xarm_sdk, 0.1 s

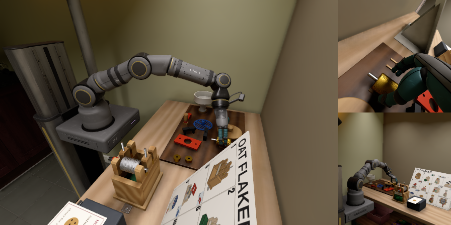R 632 53 52, 22 0 -98, -1 -100 0, 52, tips 13 6 105, 18 71 105, 4 72 105. Base. Camera 606 -464 453, -31 80 -51, 94 35 -2
arm.set_servo_cartesian([632.1, 53.2, 51.6, -179.8, -12.4, -0.7])
arm.set_gripper_position(553)
arm.move_thumb(12.5, 6.4, 104.6)
arm.move_index(17.8, 71.0, 105.1)
arm.move_middle(3.9, 71.8, 105.1)
base.move(0.0, 0.0, 0.0)

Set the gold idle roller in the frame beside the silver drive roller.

arm.set_servo_cartesian([631.0, 53.3, 36.1, -179.8, -12.4, -0.8])
arm.set_gripper_position(427)
arm.move_thumb(13.5, 17.4, 104.6)
arm.move_index(17.8, 64.0, 105.1)
arm.move_middle(3.9, 68.8, 105.1)
base.move(0.1, 0.0, 0.0)
